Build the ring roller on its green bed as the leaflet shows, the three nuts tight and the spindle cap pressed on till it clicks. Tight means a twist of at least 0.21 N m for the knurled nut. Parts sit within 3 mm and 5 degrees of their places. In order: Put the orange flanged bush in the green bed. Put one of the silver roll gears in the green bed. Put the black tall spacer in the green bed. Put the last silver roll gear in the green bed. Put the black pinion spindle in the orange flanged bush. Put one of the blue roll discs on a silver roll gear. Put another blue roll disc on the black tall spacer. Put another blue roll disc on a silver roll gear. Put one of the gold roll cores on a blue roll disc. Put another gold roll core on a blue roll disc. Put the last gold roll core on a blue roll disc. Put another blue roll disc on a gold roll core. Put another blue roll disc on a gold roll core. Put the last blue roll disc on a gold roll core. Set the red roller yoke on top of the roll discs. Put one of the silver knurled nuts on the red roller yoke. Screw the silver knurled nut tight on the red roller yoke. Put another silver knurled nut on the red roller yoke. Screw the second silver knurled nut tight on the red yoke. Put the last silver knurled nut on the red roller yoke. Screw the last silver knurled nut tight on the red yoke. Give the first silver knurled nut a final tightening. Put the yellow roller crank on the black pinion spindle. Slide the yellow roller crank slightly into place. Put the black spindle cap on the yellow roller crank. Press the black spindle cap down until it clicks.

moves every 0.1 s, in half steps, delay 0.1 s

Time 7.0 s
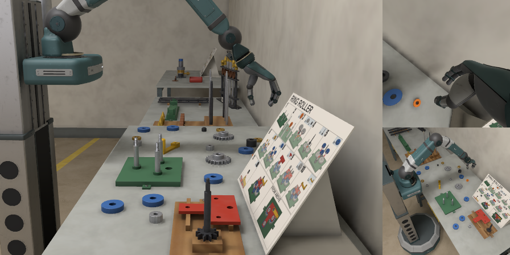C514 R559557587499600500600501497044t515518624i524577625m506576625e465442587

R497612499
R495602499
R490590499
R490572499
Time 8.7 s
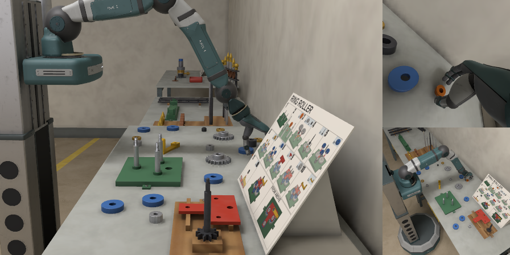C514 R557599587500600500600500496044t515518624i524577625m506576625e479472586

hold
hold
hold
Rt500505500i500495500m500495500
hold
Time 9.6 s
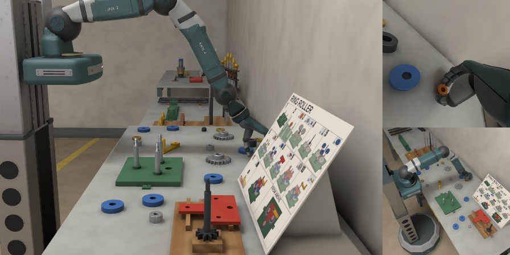C514 R557600587500600500600500496031t516523624i524570625m506569625e480474586

Rt500504500i500496500m500495500
Rt499504500i500496500m500495500
Rt499499500i500496500m501500500
Ri500496500
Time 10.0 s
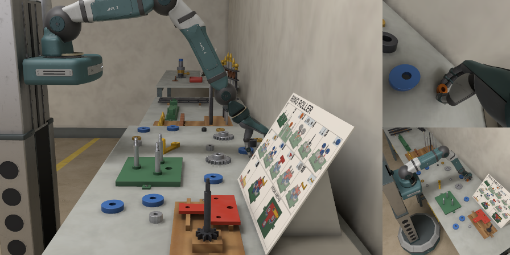C514 R557600587500600500600500496025t515525625i524566625m506565626e480474586

Ri500498500
Rt501510498m500495498
Rt502517496i499496498m499492497
hold
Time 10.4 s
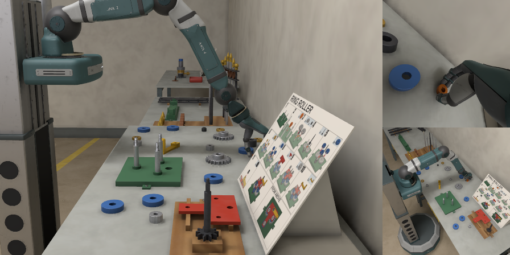C514 R557600587500600500600500496024t515526624i524564626m507565625e480474586

R499490498i499495498
R493466495t501513497i499494499m500492498
R476450486500502500500
R448452475500504500500t501514496m500492497
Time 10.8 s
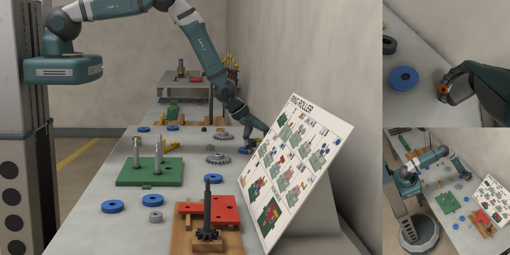C514 R556596587500600500600500496022t516527624i523564625m506565625e479471586

R426466465500508500500i499494498
R410480458500510500500t501516496i499493498m499491497
R402490451500512500500t501518495i499492497m499490496
R399494450501512502500
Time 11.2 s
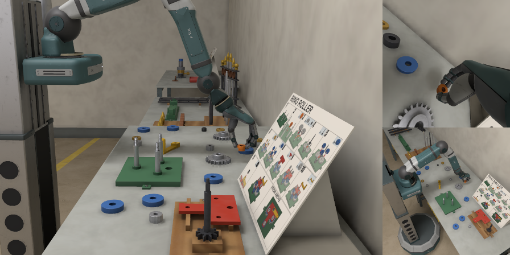C514 R540589579501600500599499490022t516527624i523564625m506565625e474458583

R399496450501514502500
R401496449499514503500
R401498449498514501500
R401498449500516500500
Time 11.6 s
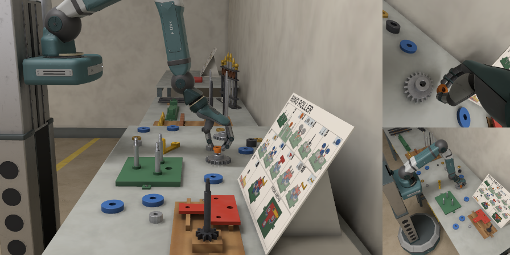C514 R517588568500600500598500479022t516527624i523564625m506565625e469450574

R401496449500518500500
R400496448499518503500
R403498450499518503500
R411498455501520502500
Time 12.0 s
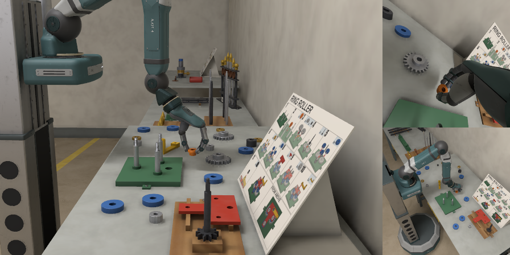C514 R500588559500600500595500468022t516527624i523564625m506565625e466447568

R424498461500518500500
R440498468500514500500
R459500478498510501500
hold
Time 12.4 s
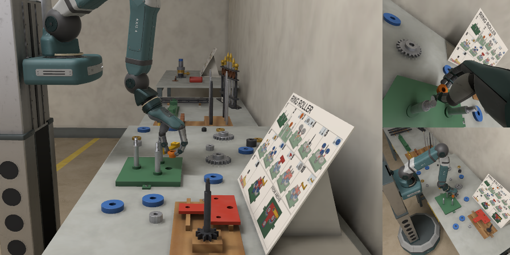C514 R485587553500600500590500457022t516527624i523564625m506565625e462447560

R495500496
R499500498t500518495i499493498
hold
hold
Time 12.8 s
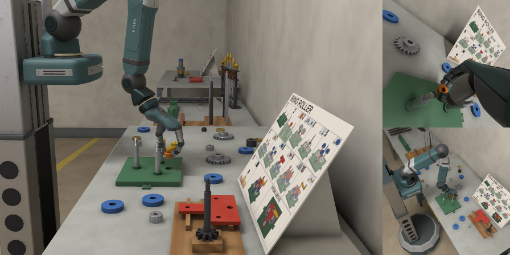C514 R484587552500600500590500456022t515527624i523564625m506565625e461447558

R500508500503500505500
R503514501504498511500
R503520501506498515500
R503522501507498517500
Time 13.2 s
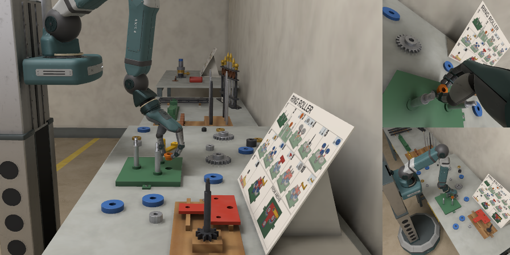C514 R484589552495600502590505457022t515527624i523564625m506565625e461447558

R502522499507498517500
R502520499506498515500
R500516500503498510500
R500514500503500505500
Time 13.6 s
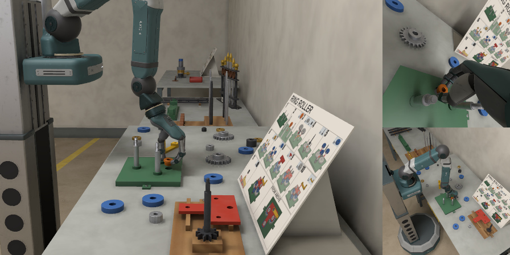C514 R484594552484599506589517459022t515527624i523564625m506565625e462449558

R500514500501500502500
R500512500
R502506499
R503502498
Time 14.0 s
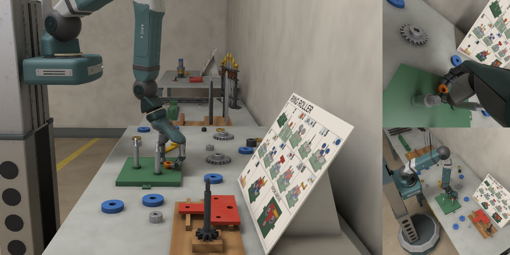C514 R484596552483598507589518459022t515527624i523564625m506565625e464451558

R505500497499500498500
R506500499498500497500
R502500499496500489500
R497500502492500482500
